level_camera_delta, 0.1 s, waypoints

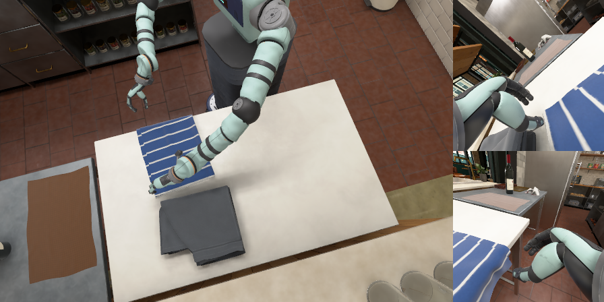R -425 1040 513, 16 78 -60, -97 0 -26, 37, tips 12 15 105, 18 64 105, 3 65 105. L -308 1029 155, -31 94 -17, 83 35 44, 34, tips 12 -16 104, 18 -62 105, 4 -63 105. Base. Camera 1943, -4 96 28, 100 4 0

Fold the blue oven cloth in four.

R501499501500499500501t500500500i500501500m500500500 L499500501500501501501t500500500i501499500m499500500 B500501499
